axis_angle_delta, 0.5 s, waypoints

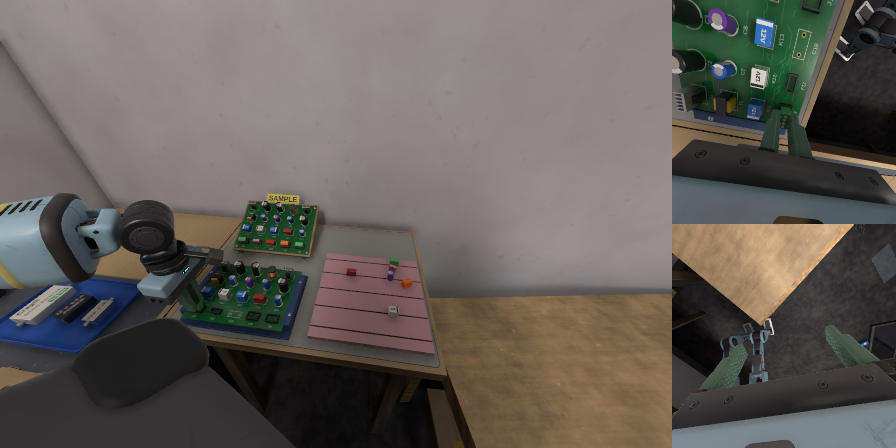R 341 -363 218, 0 0 -100, 0 -100 0, 110. L 282 470 42, -1 1 -100, -91 -41 0, 12. Base. Head 32 36. Camera 196 46 473, 69 43 -59, 53 -85 0

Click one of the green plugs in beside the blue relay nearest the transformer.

right position: 0.0 0.0 0.0
left position: 0.0 0.0 -1.1; gripper: 0.6
base: 0.0 0.0 0.0
head: -0.1 0.0
